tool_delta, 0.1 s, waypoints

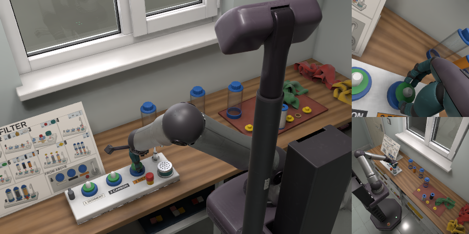R -187 997 1020, 0 100 0, -23 0 97, 34, tips 16 21 124, 24 69 126, 6 70 125, -10 43 56, -22 42 51. Base. Camera 1868, -2 61 79, 100 4 0

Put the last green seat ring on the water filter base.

R500500508500501501485t501512498i499493499m500495498r500500500l501499501 B500500500
